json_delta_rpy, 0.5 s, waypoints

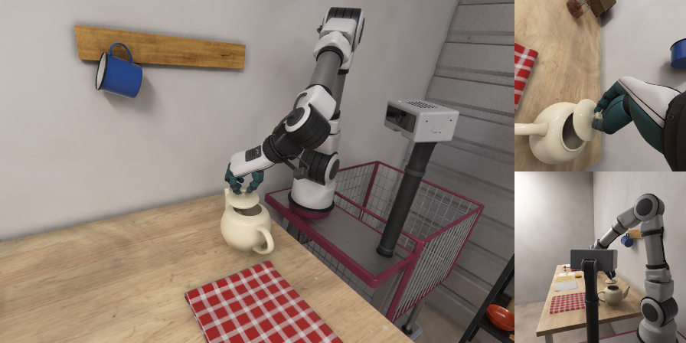R 644 -11 184, -24 -39 -89, 86 -50 -1, 12, tips 15 31 125, 21 59 127, 4 57 125, -13 51 122. Camera 992 499 514, -55 -73 -41, -82 56 11

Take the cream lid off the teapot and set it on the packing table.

{"arm": {"position": {"x": 93.1, "y": 16.6, "z": -27.1}, "rotation": {"roll": 0.0, "pitch": -0.1, "yaw": 0.0}, "grip": 0.00, "thumb": {"thumb_x": 2.5, "thumb_y": 15.5, "thumb_z": -4.3}, "index": {"index_x": -0.9, "index_y": -12.4, "index_z": -4.1}, "middle": {"middle_x": 0.0, "middle_y": -3.6, "middle_z": -1.2}, "ring": {"ring_x": 0.0, "ring_y": 0.4, "ring_z": 0.0}}}
